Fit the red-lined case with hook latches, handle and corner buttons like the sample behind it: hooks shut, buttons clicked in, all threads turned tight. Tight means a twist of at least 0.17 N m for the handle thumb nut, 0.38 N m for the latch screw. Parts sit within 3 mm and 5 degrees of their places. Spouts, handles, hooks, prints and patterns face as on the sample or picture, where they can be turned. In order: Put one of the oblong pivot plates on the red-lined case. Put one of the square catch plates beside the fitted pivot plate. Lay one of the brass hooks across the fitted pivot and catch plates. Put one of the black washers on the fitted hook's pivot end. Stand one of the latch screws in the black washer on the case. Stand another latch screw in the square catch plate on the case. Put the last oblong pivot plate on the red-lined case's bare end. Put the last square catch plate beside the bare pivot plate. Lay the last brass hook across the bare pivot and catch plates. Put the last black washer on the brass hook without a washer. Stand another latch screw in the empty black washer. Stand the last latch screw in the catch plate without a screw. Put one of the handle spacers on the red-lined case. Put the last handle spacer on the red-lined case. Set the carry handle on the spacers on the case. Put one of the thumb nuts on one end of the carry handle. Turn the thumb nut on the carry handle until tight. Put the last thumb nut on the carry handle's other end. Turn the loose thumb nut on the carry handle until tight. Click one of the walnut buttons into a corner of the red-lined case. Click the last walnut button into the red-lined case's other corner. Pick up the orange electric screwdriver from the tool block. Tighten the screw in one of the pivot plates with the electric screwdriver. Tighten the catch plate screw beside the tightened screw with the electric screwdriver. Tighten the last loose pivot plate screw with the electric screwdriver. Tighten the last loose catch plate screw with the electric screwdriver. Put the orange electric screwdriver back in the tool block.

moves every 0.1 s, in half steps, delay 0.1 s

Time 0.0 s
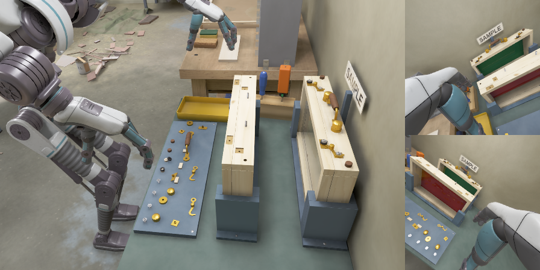C538 R444617384500600499600500494119t521486652i530630654m506630655e333491399 L502607510500600500400500506119t521513652i530370654m506370654e484558627

hold
R500492500e513480510 L500490500e506538494
R500476500e530448521 L499474499e511592483
R500464500e535430522 L500462500499500499500e507614470
R500462500e534430514 L501462501e499612462
R500476500e535444510 L500478500e492612455
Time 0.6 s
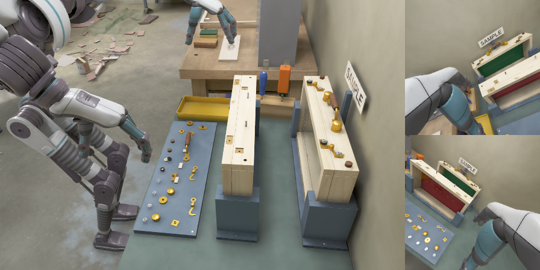C538 R444610384500600499600500494119t521486652i530630654m506630655e339478404 L502599510501600499400501506119t521513652i530370654m506370654e485578621

Re535466510 L499500499501500501500e490606456
R499504499 L500510497e495568472
R500502497 L501506499e499524487
hold
hold
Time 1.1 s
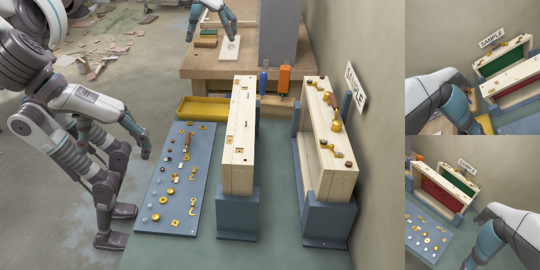C538 R444609384500600499600500494119t521486652i530630654m506630655e344474405 L502599510500600499400500506119t521514652i530370654m506370654e484593616

hold
B496497499
B490492497
B484485496
R493500496 B477480494
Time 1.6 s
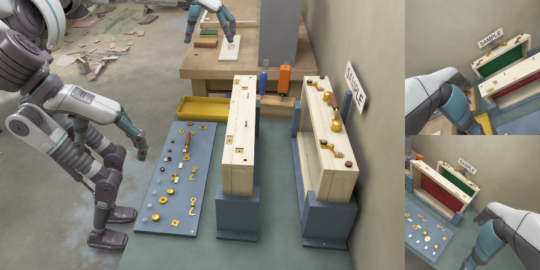C538 R438609379500600499600500493119t521486652i530630654m506630655e339474402 L497599505500600499400500507119t521513652i530370654m506370654e481593612

B471475492
B466471490
B463468490
B460466490
B459465489
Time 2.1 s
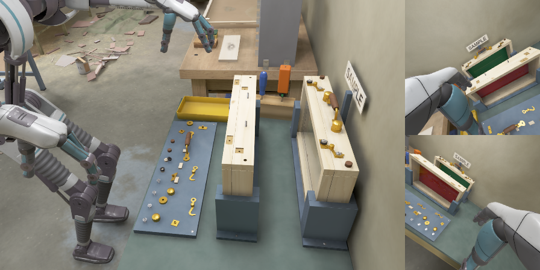C538 R414609363500600499599500490119t521486652i530630654m506630655e315474388 L478599487500600499401500510119t521514652i530370654m506370654e464593593

B459465489
B460466489
B462467490
B465470490
B470475492
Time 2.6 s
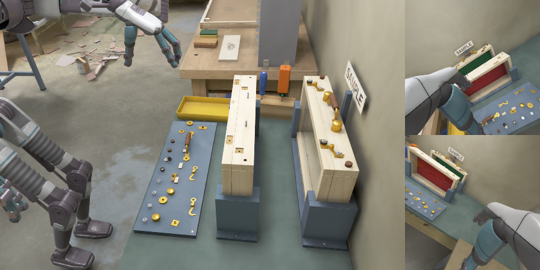C538 R383610342500600500599500485119t521486652i530630654m506630655e287474373 L451599463500600500401501514119t521514652i530370654m506370654e444593572

B476480493
B483485495
B489490497
R506500503
hold
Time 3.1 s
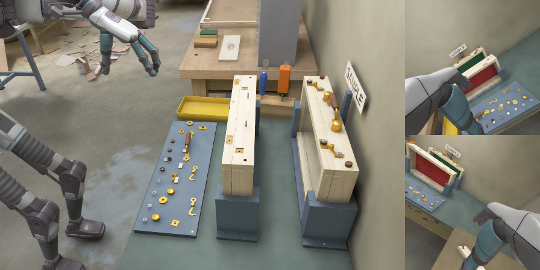C538 R373610336500600500599499484119t521486652i530630654m506630655e275474367 L443599456501600500401501516119t521514652i530370654m506370654e436593564

hold
hold
hold
hold
hold
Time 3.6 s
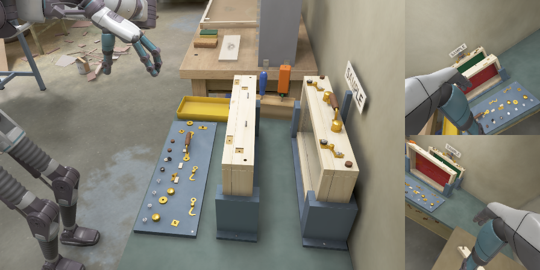C538 R373609337500600499599500484119t521486652i530630654m506630655e276474367 L443599457500600499401500516119t521514652i530370654m506370654e436593564

hold
hold
hold
R501500499
R504500496500500497500
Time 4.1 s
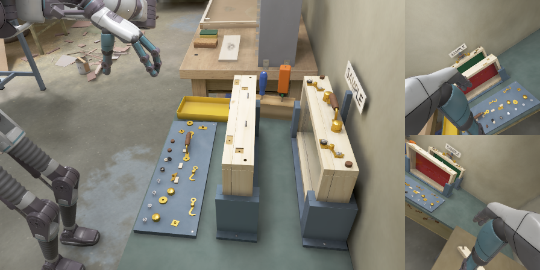C538 R374609337500600499599500484119t521486652i530630654m506630655e276474367 L443599457500600499401500516119t521514652i530370654m506370654e436593564

R509498492499500496500
R514496489496500493500
R521496485496500490500
R526496480496500490500e486524477
R526496475494500489500e486524477
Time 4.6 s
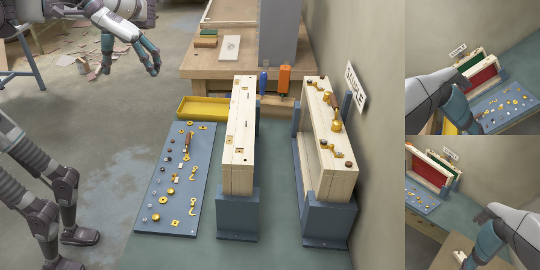C538 R379608333508600496598492484119t521486652i530630654m506630655e273479363 L443599457500600499401500516119t521514652i530370654m506370654e436593564

R530494471493500487500
R533494471492502486500
R536494468492502486500
R534496464492502489500
R534498464492502489500e478556460
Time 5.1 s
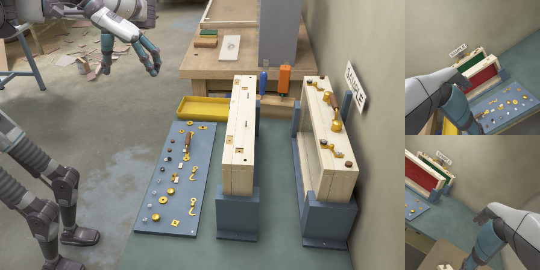C538 R388607324518598490597480484119t521486652i530630654m506630655e268489355 L443599457500600499401500516119t521514652i530370654m506370654e436593564

R537502466490502490500e472566454
R536504468493502493500e476570453
R534506469494502494500e482570456
R534508475494500497500e485574456
R536512482e488578456
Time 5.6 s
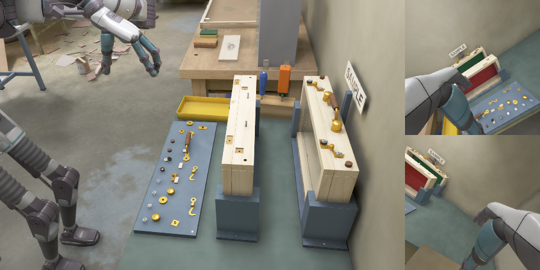C538 R397608316524596484595474484119t521486652i530630654m506630655e264506343 L443599457500600499401500516119t521514652i530370654m506370654e436593564

R535512488497496500500e492578457
R535516496499494501500e498578460
R537514503500492503500e505576462
R539516512504488504500e512574463
R541510519506484503500e516570468
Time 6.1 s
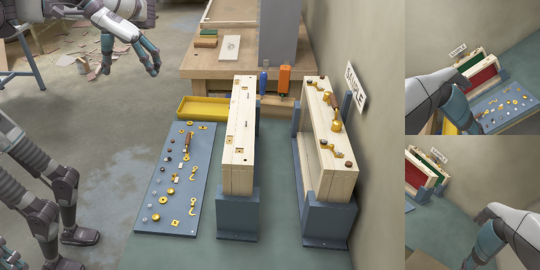C538 R407612315523596486597476490119t521486652i530630654m506630655e264526332 L443599457500600499401501516119t521514652i530370654m506370654e436592564

R541510527506482503500e519566470
R541506533504480501500e521562473
R539502537506478500500e524558476
R539498540507476499500
R538494541507476499500
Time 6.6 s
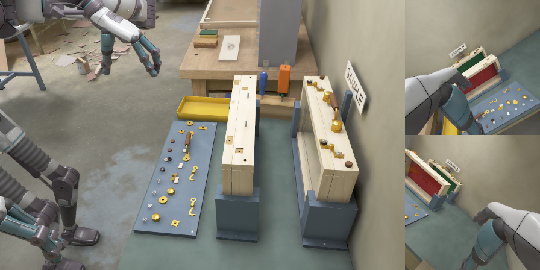C538 R419613326523597497597477510119t521486652i530630654m506630655e271542325 L443599457500600499401500516119t521514652i530370654m506370654e436593564

R535494541507476499500
R532490541507478496500
R529488538506480494500
R525486534504482496500
R521488530504484496500
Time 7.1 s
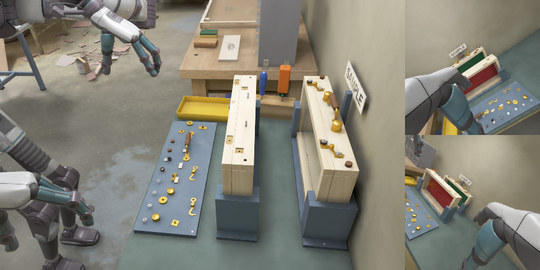C538 R426611335526596506593474526119t521486652i530630654m506630655e278552322 L443599457500600499401500516119t521514652i530370654m506370654e436593564

R517490526504486496500
R513492518504490496500
R508494511503494497500
R503496506
hold
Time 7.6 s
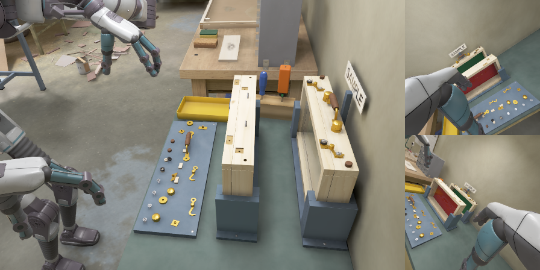C538 R429609340528596510590470532119t521486652i530630654m506630655e281555321 L443599457500600499401500516119t521514652i530370654m506370654e436593564

R500500500
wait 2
Lm500501500
Li498500500m500515501
Li495500500m500553484
Li493500499m502570455
